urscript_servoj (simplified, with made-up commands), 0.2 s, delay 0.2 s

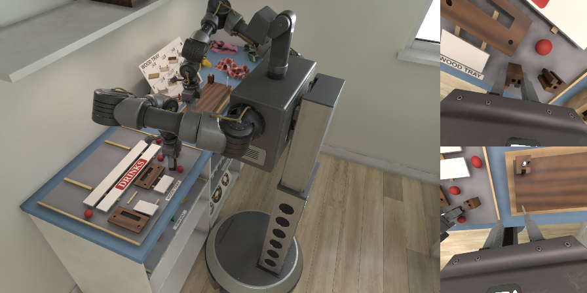R joints 113 7 -107 116 -67 15 4, 424 -50 172, 0 0 -100, 24 -97 0, 44. L joints 99 22 -119 129 -65 -8 38, 387 169 48, 0 0 -100, 42 -91 0, 29. Torso joints 727. Base. Camera -195 870 948, 34 -66 -67, -88 -48 3
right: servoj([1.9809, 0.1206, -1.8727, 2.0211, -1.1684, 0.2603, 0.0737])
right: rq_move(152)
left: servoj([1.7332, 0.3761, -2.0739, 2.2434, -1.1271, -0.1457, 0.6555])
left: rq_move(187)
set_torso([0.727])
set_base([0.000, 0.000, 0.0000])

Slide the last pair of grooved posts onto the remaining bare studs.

right: servoj([1.9975, 0.0969, -1.8539, 2.0023, -1.1755, 0.2869, 0.0843])
left: servoj([1.7731, 0.4047, -2.0604, 2.2756, -1.1370, -0.1126, 0.6599])
left: rq_move(255)
set_base([0.000, 0.000, 0.0002])
